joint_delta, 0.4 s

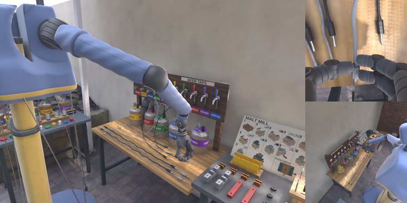R joints 56 59 -94 76 -54 -20 107, 678 -643 72, 4 -18 -98, 100 -3 5, 5, tips 0 -16 159, 15 8 160, -15 15 160. Torso joints 939. Base. Camera -210 -1355 845, 61 73 -31, 77 -63 2

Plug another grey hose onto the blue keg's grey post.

R498553588552473635668495t500523483i500480487m500479488 T498 B500500500
